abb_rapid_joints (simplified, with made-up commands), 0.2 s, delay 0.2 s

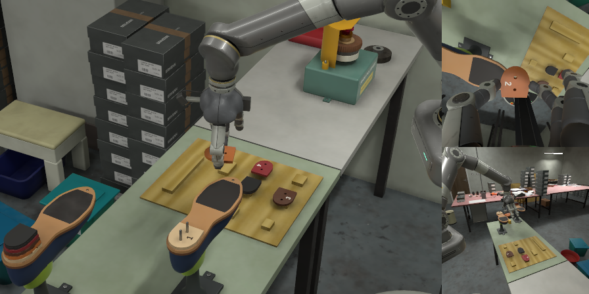R joints -36 38 -41 92 6 70 67, 641 58 290, 0 -3 -100, -14 -99 3, 56, tips 0 -41 176, 30 100 175, 0 38 178, -30 106 172. Torso joints 857. Base. Camera 652 1450 1273, -1 -82 -57, -100 0 2
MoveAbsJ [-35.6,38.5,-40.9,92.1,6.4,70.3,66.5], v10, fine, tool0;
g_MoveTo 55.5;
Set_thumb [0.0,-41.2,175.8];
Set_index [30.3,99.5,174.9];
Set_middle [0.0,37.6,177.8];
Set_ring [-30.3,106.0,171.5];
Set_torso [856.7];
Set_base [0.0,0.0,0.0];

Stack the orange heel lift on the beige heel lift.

MoveAbsJ [-34.5,41.2,-29.7,81.1,-1.0,73.5,42.4], v300, fine, tool0;
g_MoveTo 40.7;
Set_thumb [0.0,-32.5,173.9];
Set_index [30.3,99.4,175.0];
Set_middle [0.0,24.9,175.0];
Set_ring [-30.3,105.6,171.7];
